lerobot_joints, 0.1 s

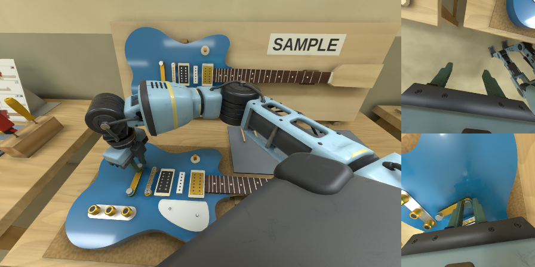R joints 114 12 -86 89 -94 94 -143, 495 2 918, 0 0 -100, 64 -77 0, 22. L joints 130 85 -81 126 104 -107 8, 354 400 1031, 0 0 -100, -59 -81 0, 70. Torso joints 396. Base. Head -32 45. Camera 187 -43 1303, 60 -37 -71, -53 -85 0
{"right_j1.pos": 114.0, "right_j2.pos": 11.6, "right_j3.pos": -85.6, "right_j4.pos": 88.8, "right_j5.pos": -93.5, "right_j6.pos": 93.7, "right_j7.pos": -143.0, "right_grip.pos": 20, "left_j1.pos": 130.2, "left_j2.pos": 84.6, "left_j3.pos": -80.9, "left_j4.pos": 126.3, "left_j5.pos": 104.1, "left_j6.pos": -106.8, "left_j7.pos": 7.6, "left_grip.pos": 63, "t1.pos": 396.1, "forward.pos": 0.0, "left.pos": 0.0, "turn_left.pos": 0.0, "pan.pos": -31.9, "tilt.pos": 45.0}

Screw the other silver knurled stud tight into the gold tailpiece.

{"right_j1.pos": 114.2, "right_j2.pos": 11.6, "right_j3.pos": -85.8, "right_j4.pos": 88.6, "right_j5.pos": -93.1, "right_j6.pos": 93.5, "right_j7.pos": -164.2, "right_grip.pos": 0, "left_j1.pos": 130.2, "left_j2.pos": 84.6, "left_j3.pos": -80.9, "left_j4.pos": 126.3, "left_j5.pos": 104.1, "left_j6.pos": -106.8, "left_j7.pos": 7.6, "left_grip.pos": 63, "t1.pos": 396.1, "forward.pos": 0.0, "left.pos": 0.0, "turn_left.pos": 0.0, "pan.pos": -31.8, "tilt.pos": 45.0}
